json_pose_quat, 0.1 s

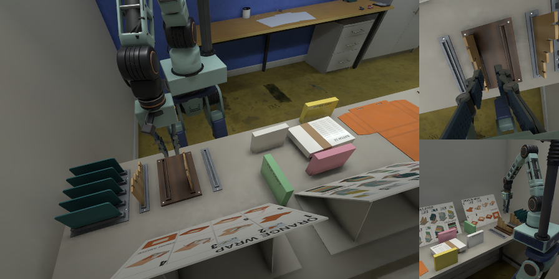R 428 -174 190, 1 0 -100, -8 -100 0, 23. Base. Camera 842 -151 638, -66 17 -73, 34 94 -8
{"arm": {"position": [0.428, -0.174, 0.190], "rotation": [0.001, 0.999, -0.038, 0.003], "gripper": 0.023}, "base": [0.000, 0.000, 0.000]}

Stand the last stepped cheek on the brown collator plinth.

{"arm": {"position": [0.424, -0.223, 0.180], "gripper": 0.025}}
